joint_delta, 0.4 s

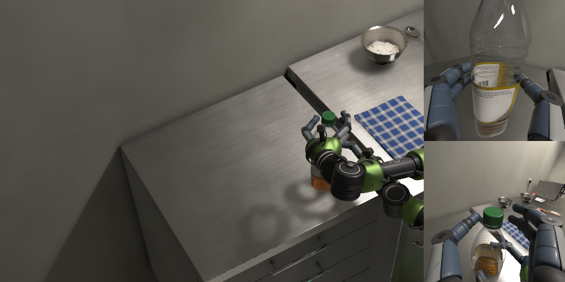R joints -39 29 73 -79 -88 160, 598 -82 269, 7 -100 -5, -98 -8 21, 52, tips 0 -34 145, 12 39 147, -12 32 148. L joints -31 -2 88 100 -23 -11, 595 -87 126, 97 -23 0, -23 -97 -1, 68, tips 0 42 145, 12 -43 147, -12 -43 147. Torso joints 693. Camera 406 1217 1609, 26 -63 -73, -95 -29 -8

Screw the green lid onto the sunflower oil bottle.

R489371735621650391496t500501500i500493500m500501499 L500500498503500499485t500481497i500517498m500515498
